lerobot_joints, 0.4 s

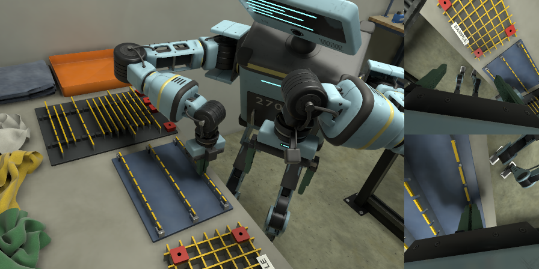R joints 121 44 -101 128 85 -82 29, 388 -163 39, -1 -1 -100, -82 57 0, 3. L joints 132 16 -78 78 99 -107 65, 540 59 257, 0 0 -100, 0 -100 0, 110. Torso joints 364. Base. Camera 1065 76 730, -74 -28 -61, -42 90 10
{"right_j1.pos": 121.0, "right_j2.pos": 43.7, "right_j3.pos": -100.7, "right_j4.pos": 128.1, "right_j5.pos": 84.7, "right_j6.pos": -82.3, "right_j7.pos": 29.4, "right_grip.pos": 3, "left_j1.pos": 132.4, "left_j2.pos": 15.6, "left_j3.pos": -78.3, "left_j4.pos": 78.5, "left_j5.pos": 99.1, "left_j6.pos": -106.8, "left_j7.pos": 65.5, "left_grip.pos": 100, "t1.pos": 364.5, "forward.pos": 0.0, "left.pos": 0.0, "turn_left.pos": 0.0}

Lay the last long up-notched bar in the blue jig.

{"right_j1.pos": 120.9, "right_j2.pos": 43.7, "right_j3.pos": -100.8, "right_j4.pos": 128.1, "right_j5.pos": 84.6, "right_j6.pos": -82.3, "right_j7.pos": 29.4, "right_grip.pos": 15, "left_j1.pos": 132.4, "left_j2.pos": 15.5, "left_j3.pos": -78.3, "left_j4.pos": 78.4, "left_j5.pos": 99.1, "left_j6.pos": -106.8, "left_j7.pos": 65.5, "left_grip.pos": 100, "t1.pos": 364.4, "forward.pos": 0.0, "left.pos": -0.1, "turn_left.pos": 0.0}
